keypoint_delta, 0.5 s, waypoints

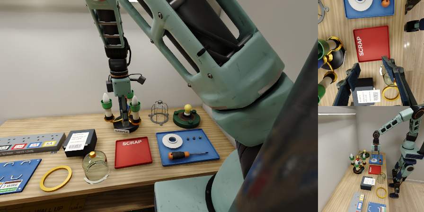R -142 369 526, -1 100 0, 35 0 -94, 62. Base. Camera 580, 1 51 86, 100 -2 0

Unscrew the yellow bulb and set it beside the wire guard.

R628500590552499503451500499 B500500500
